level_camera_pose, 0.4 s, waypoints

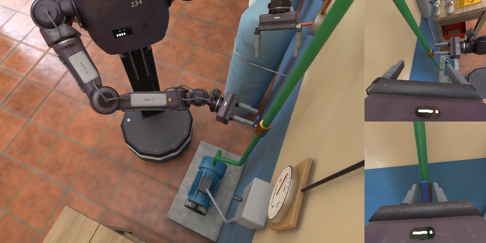R 227 825 404, 91 0 -42, -42 1 -91, 42. L 283 651 548, 0 66 -75, -86 39 34, 110. Camera 1878, -3 90 43, 100 3 0
R557706351591500458458501409042 L571663387500566425414539534110

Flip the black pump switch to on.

R542703345588506454454501411002 L571662387
